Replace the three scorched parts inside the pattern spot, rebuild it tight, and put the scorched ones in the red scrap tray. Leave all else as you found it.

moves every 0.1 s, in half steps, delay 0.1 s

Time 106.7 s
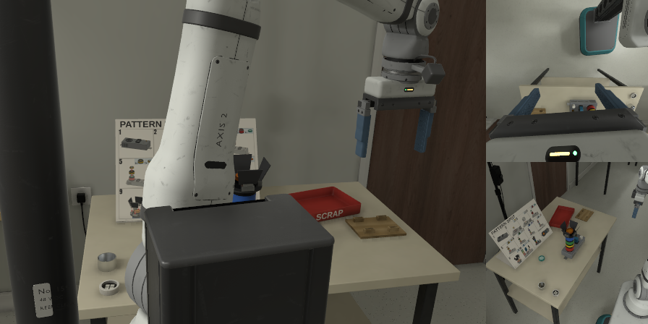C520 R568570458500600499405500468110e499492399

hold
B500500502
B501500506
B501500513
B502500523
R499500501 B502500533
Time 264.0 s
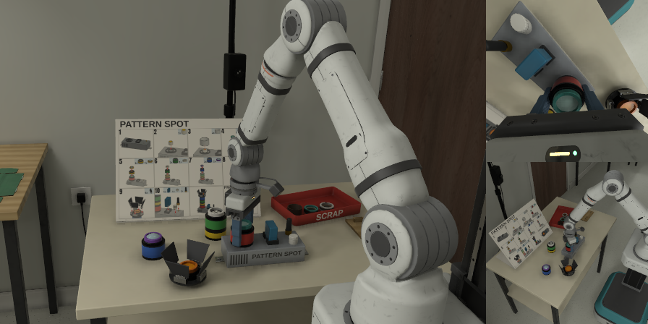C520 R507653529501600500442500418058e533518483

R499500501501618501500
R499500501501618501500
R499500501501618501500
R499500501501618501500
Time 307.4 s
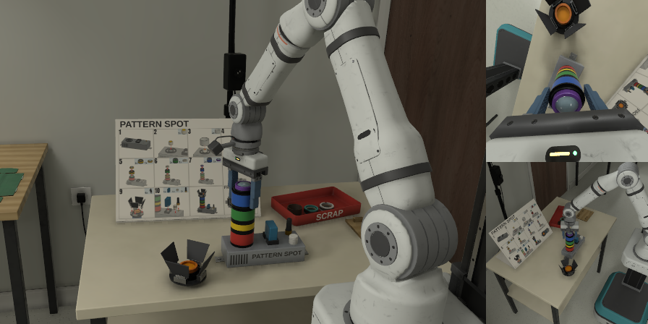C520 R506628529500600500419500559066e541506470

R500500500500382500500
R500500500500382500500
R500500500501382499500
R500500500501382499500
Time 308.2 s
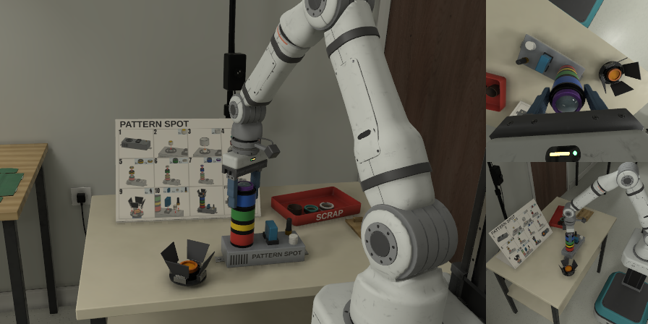C520 R506628529500600500450500414066e541506470

R500500500501380499500
R500500500500382500500
R501500499500382500500
R500500500500382500500
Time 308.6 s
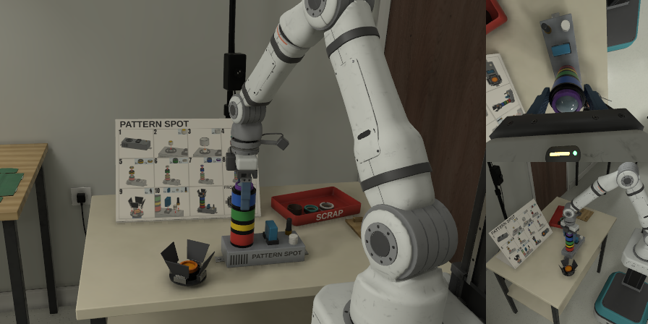C520 R506628529500600500531500405066e541506470

R500500500501382499500
R500500500501382499500
R500500500500382500500
R500498500500382500500
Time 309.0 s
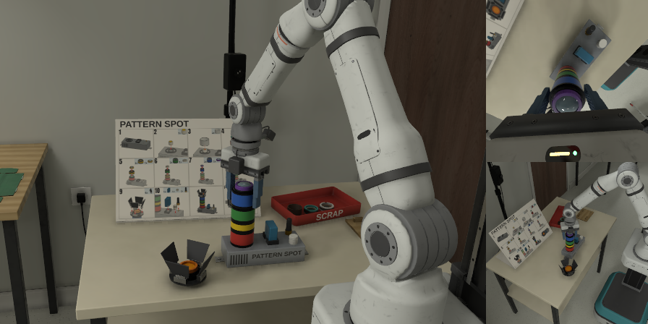C520 R506628529500600500591500459066e541506470

R500498500500382500500
R500500500500390500500
R500500500500428500500
R500500500500470500500
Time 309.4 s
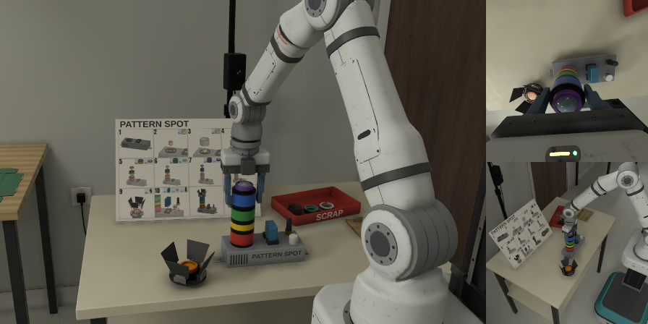C520 R506628529500600500596500529066e541506470

hold
hold
R500500500500502500460
R500500500500500500460
R500500500500500500460
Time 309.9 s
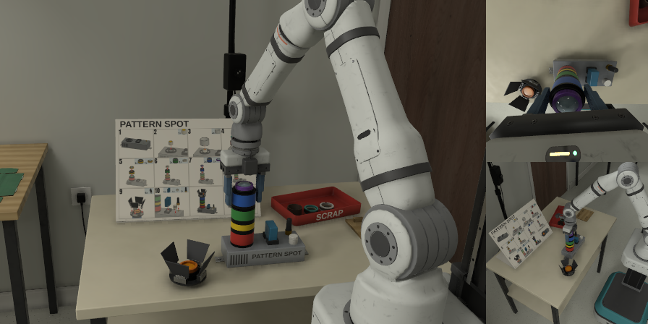C520 R506628529500600500595500531065e541506470

R500500500500500500460
R500500500500500500490
R500500500500500500490
R500500500500508500490
R500500500500548500500
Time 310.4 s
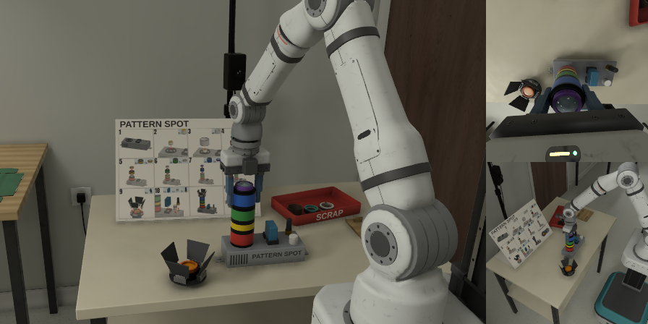C520 R506628529500600500595500531059e541506470

R500500500500590500500
R500500500500612500500
R500500500500616500500
R500500500500618500500
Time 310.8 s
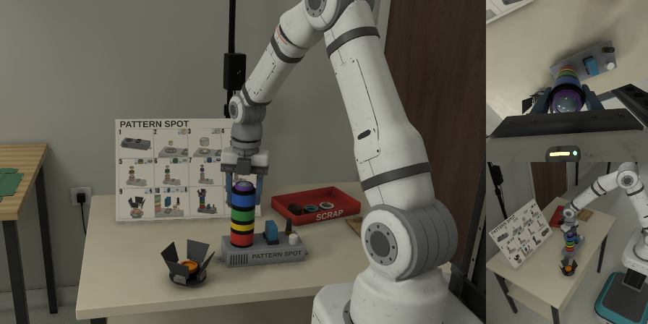C520 R506628529500600500596500470058e541506470

R500500500500620500500
R500500500500620500500
R500500500499618501500
R500500500499618501500
